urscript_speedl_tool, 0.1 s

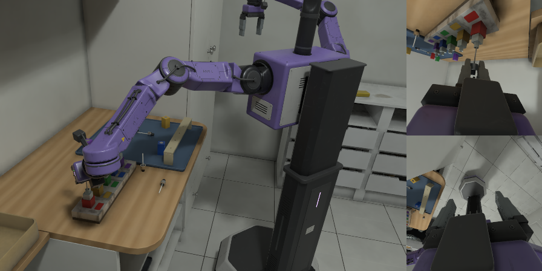R 242 285 1634, 0 100 0, 84 0 54, 94. L -295 563 793, -42 69 59, -82 0 -57, 19. Base. Camera 704, 3 46 89, 100 -6 0

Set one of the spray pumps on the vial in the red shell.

speedl(in_tool([0.000, 0.000, 0.000, 0.00, 0.00, 0.00]), a=5) # right
rq_move(0) # right
speedl(in_tool([0.021, 0.001, 0.019, 0.00, 0.00, 0.00]), a=5) # left
rq_move(220) # left
set_base([0.000, 0.000, 0.00])
